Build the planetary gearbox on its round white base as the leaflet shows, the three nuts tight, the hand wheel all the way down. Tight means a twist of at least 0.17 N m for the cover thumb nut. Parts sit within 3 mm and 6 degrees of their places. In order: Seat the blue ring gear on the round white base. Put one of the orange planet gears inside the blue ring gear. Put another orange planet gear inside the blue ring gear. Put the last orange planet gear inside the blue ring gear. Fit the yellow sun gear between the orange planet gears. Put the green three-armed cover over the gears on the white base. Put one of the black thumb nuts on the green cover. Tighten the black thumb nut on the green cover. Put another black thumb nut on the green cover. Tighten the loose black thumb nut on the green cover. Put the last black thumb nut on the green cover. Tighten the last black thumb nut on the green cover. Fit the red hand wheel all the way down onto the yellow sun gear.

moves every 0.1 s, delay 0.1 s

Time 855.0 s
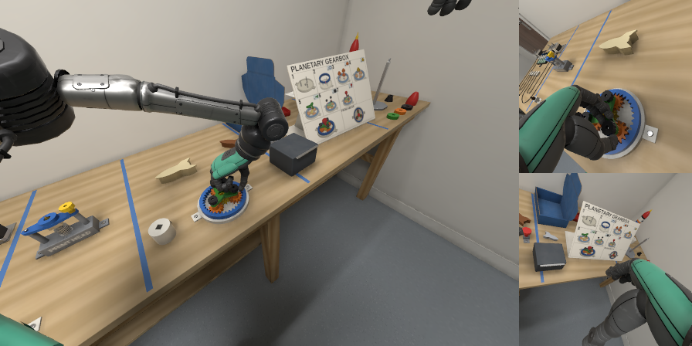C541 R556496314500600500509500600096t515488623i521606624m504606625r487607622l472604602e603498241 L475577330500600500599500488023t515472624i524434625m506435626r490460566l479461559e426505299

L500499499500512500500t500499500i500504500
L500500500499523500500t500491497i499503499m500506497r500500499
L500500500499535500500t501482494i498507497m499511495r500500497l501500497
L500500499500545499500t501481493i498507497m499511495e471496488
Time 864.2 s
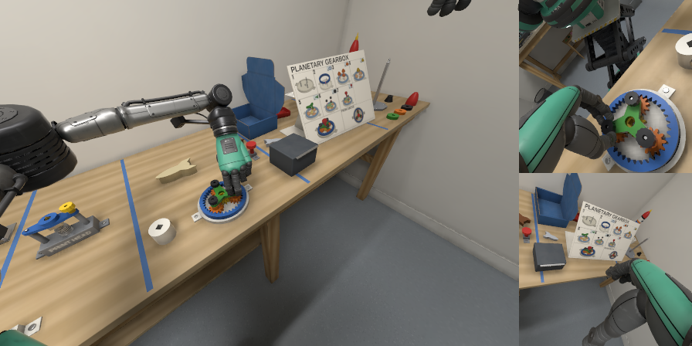C541 R556496314500600500509500600096t515488623i521606624m504606625r487607622l472604602e603498241 L474578331500600500471500596017t515468623i524438625m506436625r490457556l478458551e412523299

L500500500500488500500t501500500i500499500m500500499
L499500500500475500500t501501500i500498500m500499500
L499501500500463500500t501501500i500498500m500499500e471500484
L500501499501454500500t501502500i500497500m500498500
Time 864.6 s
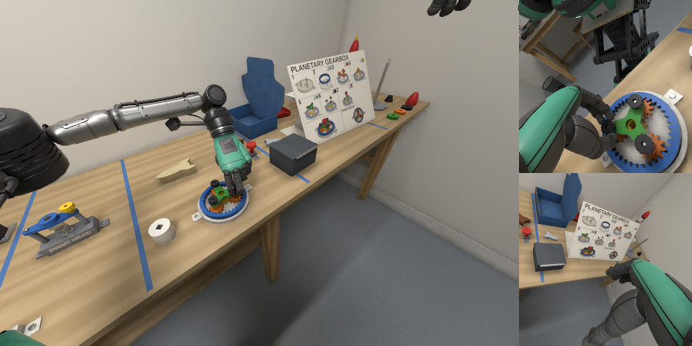C541 R556496314500600500509500600096t515488623i521606624m504606625r487607622l472604602e603498240 L474577331500600500453500588020t515470624i524436625m506434625r490457556l478458551e407523297

L500500499501448500500t500505500i499495500m500496500r500501502l500501501e461500472
L500498499500446500500m500496500r500502506l501502505
L500498499500447499500t500504500i500498500m500498500r500501504l500502504
L500499499501448499500r500503504l501502504e472499470
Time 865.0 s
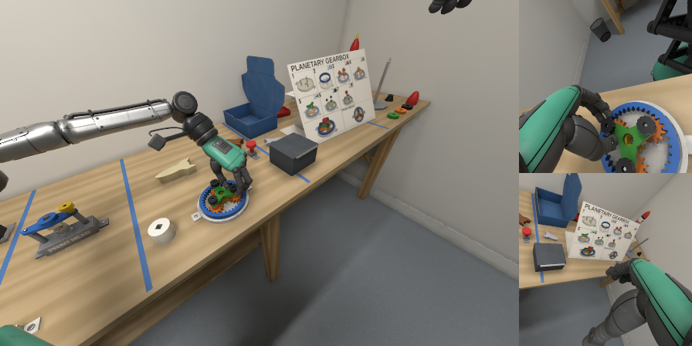C541 R556495314500600500509500600096t515488623i521606624m504606625r487607622l472604602e603497240 L474577330499600500406499535029t515474624i523431625m506430625r490458558l478459552e392523286

L501499499501450499500r500502504l501502503
L501499498501452499500l501501503
L501500498500454500500
L501499499500455500500r500500502l500500501
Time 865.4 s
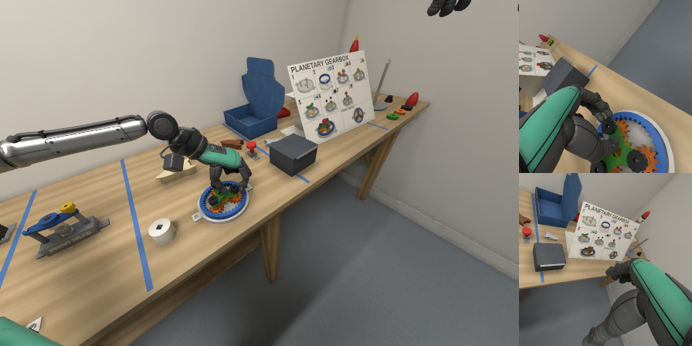C541 R556496314500600500509500600096t515488623i521606624m504606625r487607622l472604602e603498241 L474578330500600500407500463031t515476624i524430625m506430625r490461564l479462557e383523276

L501499500500455500500l500500501
L501499500501453500500r500499501
L501499500501450501500r500499501l500499501
L501500500500447501500
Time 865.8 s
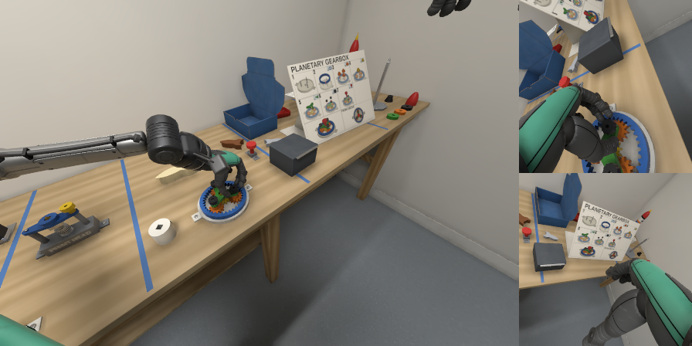C541 R556496314500600500509500600096t515488623i521606624m504606625r487607622l472604602e603498241 L474578330500600500449500414031t515476624i524430625m506430625r490461565l479462559e383522276

L501500501500445501500e538482536
L501500501500445501500
L500499501501445501500e549483533
L500500500500446501500
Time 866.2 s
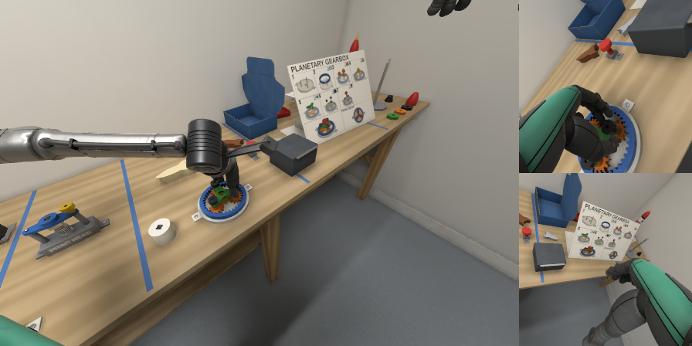C541 R556496314500600500509500600096t515488623i521606624m504606625r487607622l472604602e603498240 L475578330501600500525500403031t515476624i524430625m506430625r490460566l478461559e397517289

L500499501499446502500e550485523
L500500500499446501500e548479516
Re500498499 L500499500500445501500e547473508
L500498500500457501500e536479504
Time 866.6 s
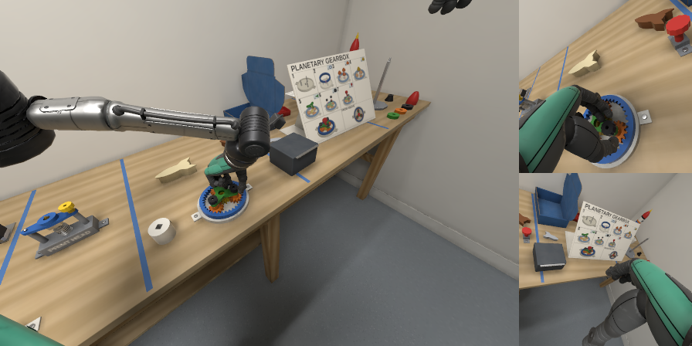C541 R556496314500600500509500600096t515488623i521606624m504606625r487607622l472604602e603498240 L475578330501600500586499449031t515476624i524430625m506430625r490460566l478461559e416510298

L500499500500478501500
hold
hold
hold
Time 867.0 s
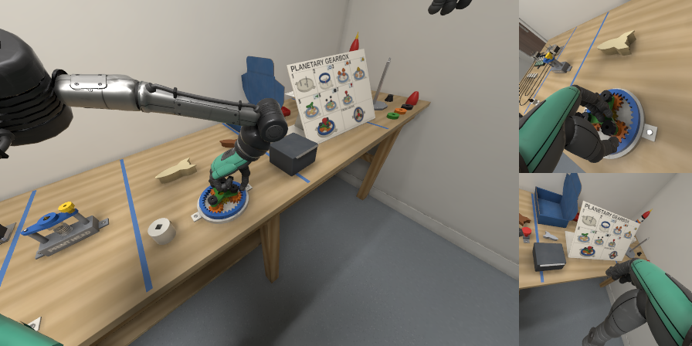C541 R556496314500600500509500600096t515488623i521606624m504606625r487607622l472604602e602497240 L475577330500600501599500486031t515476624i524430625m506430625r490460566l478461559e425505299

L500500500500501500500t500496500i500505500m500505500
L500500500500502500500m500509500
L500500500499504500500i500505500m500504500
L500499499499505500500t499497500i500505500m500504500
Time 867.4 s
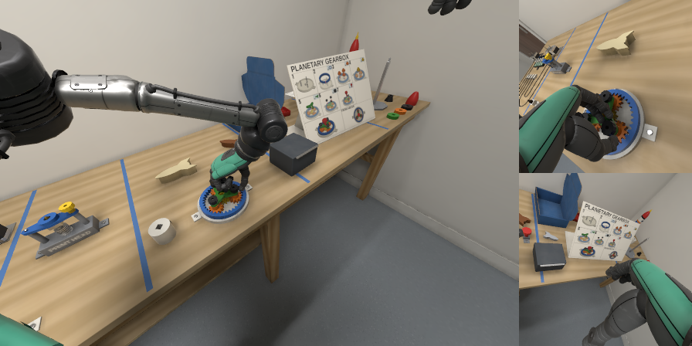C541 R556495314500600500509500600096t515488623i521606624m504606625r487607622l472604602e603497240 L475577330500600500599500485024t516473624i524434625m506434625r490460566l478461559e425505299

L500499499500508500500t499497500m500499500
L500499500500512500500
L500500500500523500500t500496499i499503499m500503499
L500500499500535500500t501486496i498508497m500508497r500500498l500500498
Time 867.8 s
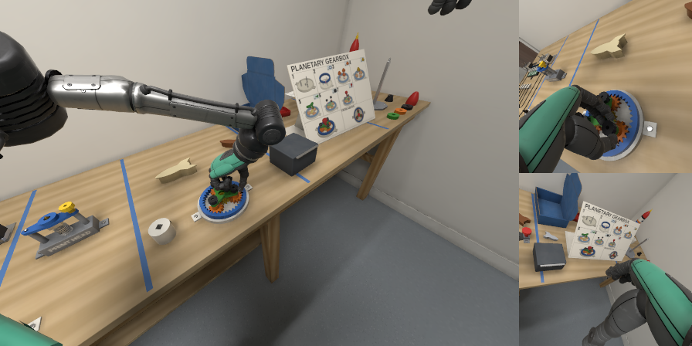C541 R556495314500600500509500600096t515488623i521606624m504606625r487607622l472604602e603497240 L475577330500600500596500473020t515471624i524437626m506435625r490460566l478461559e423504298

L500500498500547499500t502476491i498513495m500513495r500500497l501500497e469495486
L500500498500554499500t502474490i498513495m500513495
L499499498500558500500t502474490i498514495r500500497l501499497
L499500498500559500500r500500497
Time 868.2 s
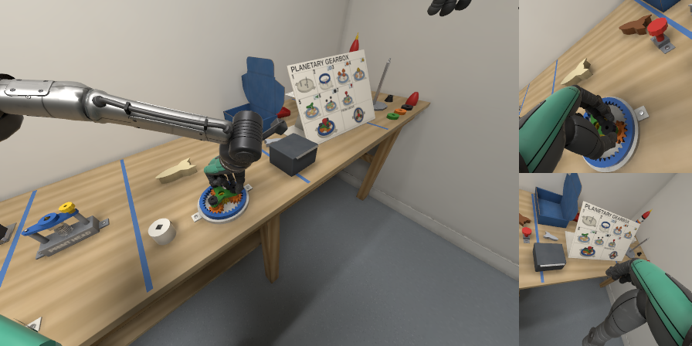C541 R556496314500600500509500600096t515488623i521606624m504606625r487607622l472604602e603497240 L475578330500600500561500421016t516469624i524439625m506437625r490460563l479461557e411503293

L499500499499558500500l500500498
L499500499499557499500m499513494r500500497l500500498
L499500499500554499500
L498500499500550499500r500499497l500499498
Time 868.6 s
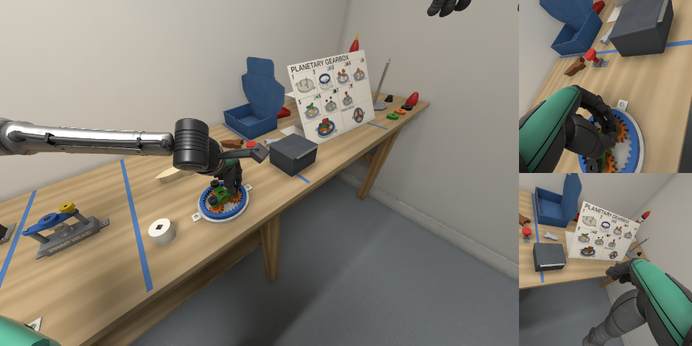C541 R556496314500600500509500600096t515488623i521606624m504606625r487607622l472604602e603497240 L475578330499600499481499402016t516469624i525439625m506437625r490460560l479460554e390513281

L498500500500546499500
L498500500500544499500
L498500501500543499500t500476490r499499499l500499499e498510501
Re500502501 L498500501499544499500e504513508
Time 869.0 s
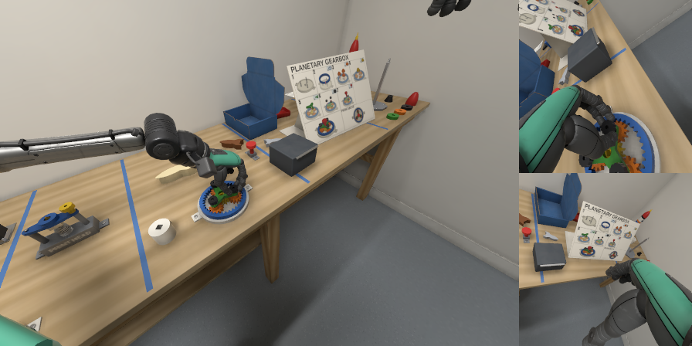C541 R556496314500600500509500600096t515488623i521606624m504606625r487607622l472604602e603497240 L474578330499600500423499437015t517468623i525439625m505437625r490459558l479459552e382519274

L498500501499545500500e510516515
L498501502499548500500t500476491r500499499l500500499
L499501502499552500500
L499501502498556500500
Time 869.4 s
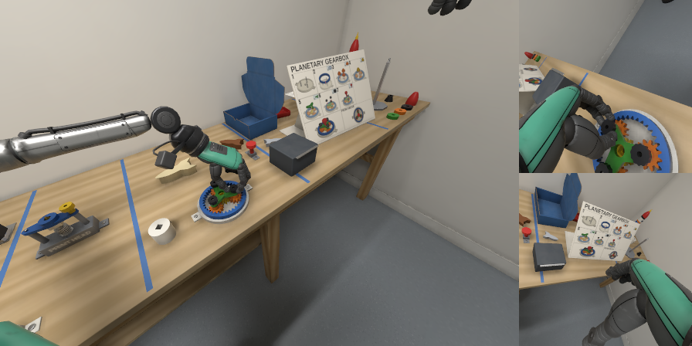C541 R556496314500600501509499600096t515488623i521606624m504606625r487607622l472604602e603498240 L474578330499600501400499498015t517468623i525439625m505437625r490458557l478458551e386524280

L499501502498558500500
L499501501498559500500t499478492m500513495r500499499
L499500501499559500500e546497530
L500500501499550501500
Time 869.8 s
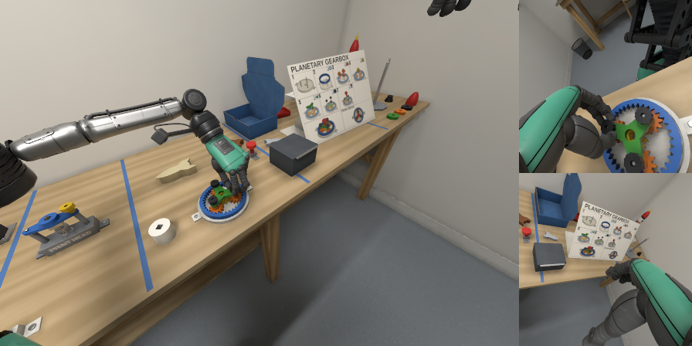C541 R556496314500600500509500600096t515488623i521606624m504606625r487607622l472604602e603498240 L474578330500600501432500573015t516468623i525439625m505437625r490457556l478459551e401526293

L500500501499528501500t500479492i497512496m500512495e524495512
Li497511496
Lt500480493
Lt500479493i498512496
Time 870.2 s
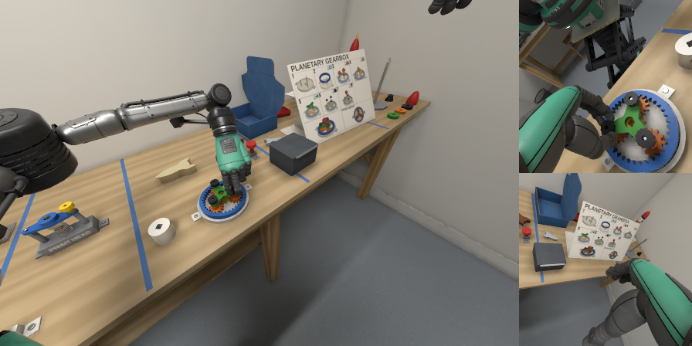C541 R556495314500600500509500600096t515488623i521606624m504606625r487607622l472604602e602497240 L474577330501600500471500596016t515468624i524439625m505437625r490457556l478458551e411524299

L500500501500499501500t500487496i499507498m501507497
L500500501500496501500t500498500i500501500m500501500
L500500500500489500500t500501500i500499500m500499500
L500501500500476500500t500501500i499499500m499499500
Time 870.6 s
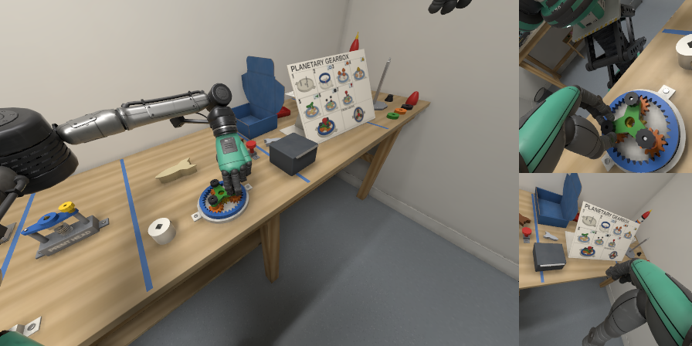C541 R556495314500600500509500600096t515488623i521606624m504606625r487607622l472604602e602497241 L474577330500600500469500595017t515469624i525438626m506436625r490457556l478458551e411524299

L500501500500463500500t500502500i499498500m500499500e472500484
L500500500500452500500t500502500i499498500m500498500
L499499499501446499500t500505500i500494500m500495500r500502502l500501502
L499499499501444499500i500494499m501495499r500501504l500501503e460499467
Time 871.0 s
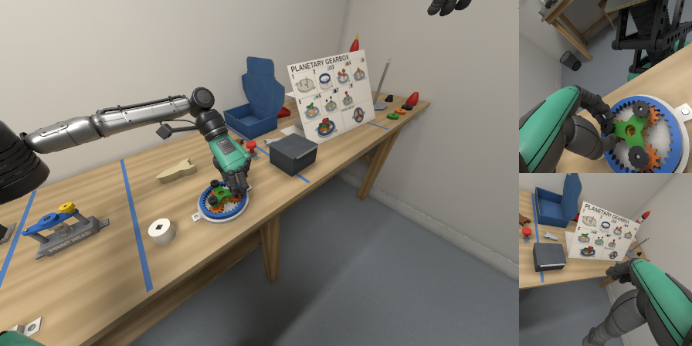C541 R556496314500600500509500600096t515488623i521606624m504606625r487607622l472604602e603498240 L474578330499600500428499569022t515471624i524435626m505434626r490457556l478459551e401525293

L500499499501444499500m501498499r500503505l501503504
L501499498500447499500t502501500i500499500m501500500r500501506l501501505
L501498498500450499500
L501499499500453499500r500500504l501500503
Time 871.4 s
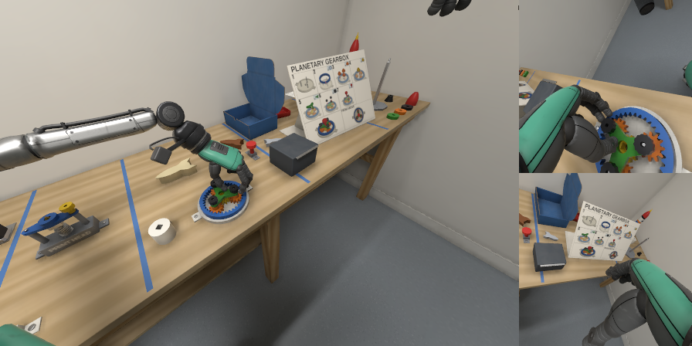C541 R556496314500600500509500600096t515488623i521606624m504606625r487607622l472604602e603498240 L474578330499600500400499496031t514476624i524429625m506430625r490460561l478461555e386525280

L501499499501454499500l500500502e492496488
L501499499500454500500r500500502l500500502
L501498499500453500500
L501500500500452500500r500500501
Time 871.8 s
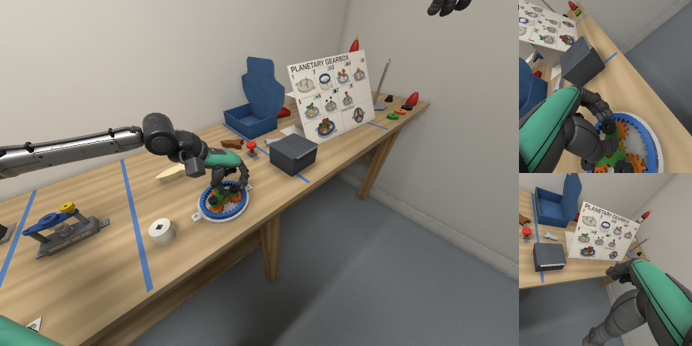C541 R556496314500600500509500600096t515488623i521606624m504606625r487607622l472604602e603498240 L474578330500600499425499434031t515476624i524430625m506430625r490460565l478461559e382524274

L501500501501448501500
L501499501501445501500
L501499501501443501500
L501499501500443501500e548486538
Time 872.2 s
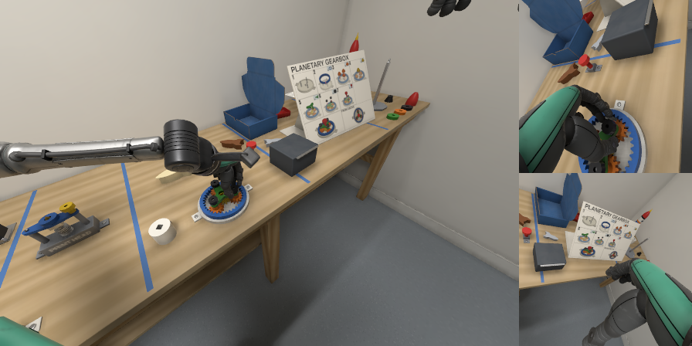C541 R556496314500600500509500600096t515488623i521606624m504606625r487607622l472604602e603498240 L475578330500600500489500401031t515476624i524430625m506430625r490460566l478461559e389521282

L501500501500443501500
L501500501500442501500e551489529
L500501500499442501500e552479521
Re500500500 L500499500499448502500e546472512
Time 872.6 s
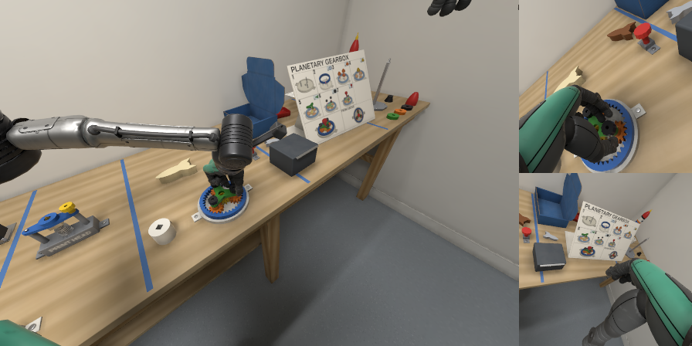C541 R556496314500600500509500600096t515488623i521606624m504606625r487607622l472604602e603498240 L475578330501600501566500425031t515476624i524430625m506430625r490460566l478461559e408516296

L500498499500468502500
Le511494502
hold
hold
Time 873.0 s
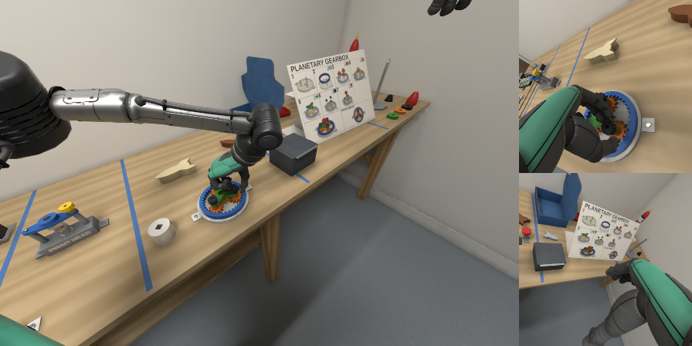C541 R556496314500600500509500600096t515488623i521606624m504606625r487607622l472604602e602498240 L475578330499600501594501465031t515476624i524430625m506430625r490460566l478461559e420509299

L500500500499501500500t500498500i500504500m500503500
L500500500499502500500t500496500i500505500m500505500
L500500500500503499500i500506500m500505500
L500499499500505499500t500497501i500506500m500505500
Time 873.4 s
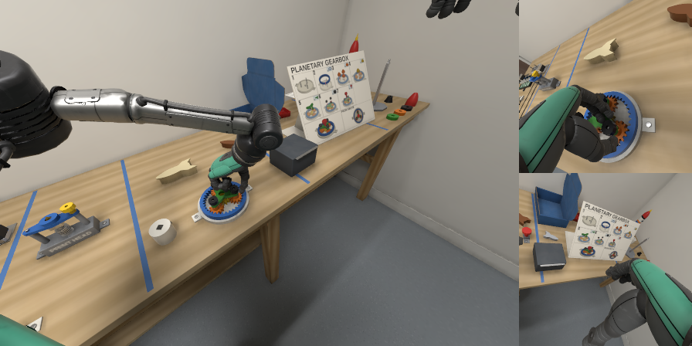C541 R556496314500600500509500600096t515488623i521606624m504606625r487607622l472604602e603498240 L475578330499600500593500464026t515474624i524433626m506433625r490460566l478461559e421509299

L500499500500508500500t500497501m500505500
L500499500500512500500t500496500i500501500m500501500
L500500499500523500500t500495499i499504499m500503499
L500500499500535500500t501485495i498509497m500507496r500500498l501500498e477497489
